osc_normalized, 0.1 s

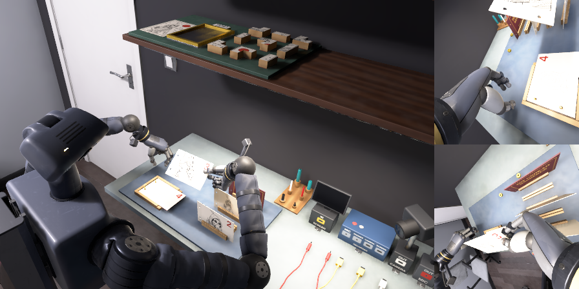R 531 -9 212, -27 92 -27, 53 -9 -84, 0, tips 15 42 123, 25 52 126, 6 55 125, -10 42 56, -22 42 51. L 526 273 102, 0 0 -100, -77 64 0, 32, tips 15 -23 125, 24 -70 125, 6 -70 125, -10 -40 67, -21 -39 59. Base. Camera -145 -678 1002, 60 56 -57, 69 -72 3

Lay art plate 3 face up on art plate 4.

[-0.041, 0.065, -0.004, -0.027, 0.106, -0.013, 1.00, 0.000, 0.000, 0.000, 0.000, 0.000, 0.000, 0.000, 0.000, 0.000, 0.000, 0.000, 0.000, 0.000, 0.000, 0.000, 0.000, 0.000, 0.000, 0.000, 0.000, 0.000, 0.33, 0.000, 0.000, 0.000, 0.000, 0.000, 0.000, 0.000, 0.000, 0.000, 0.000, 0.000, 0.000, 0.000, 0.000, 0.000, 0.000, 0.000, 0.000]
